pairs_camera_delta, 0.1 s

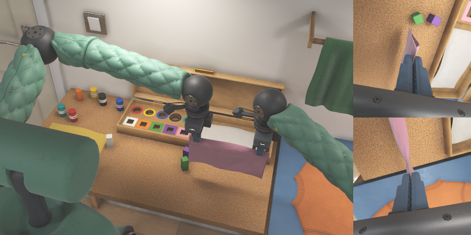R 254 101 1217, 4 65 76, 28 -74 61, 2. L 64 62 1261, 4 65 76, 29 -74 61, 3. Base. Camera 1882, 0 -74 -67

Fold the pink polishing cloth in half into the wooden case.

R: position x=+4 y=-12 z=+12 rotation rx=+1.3 ry=+0.6 rz=-0.6 grip=-2 | L: position x=+4 y=-11 z=+12 rotation rx=+1.4 ry=+0.2 rz=-0.3 grip=+1 | base forward=+0 left=+0 turn_left=+0.0
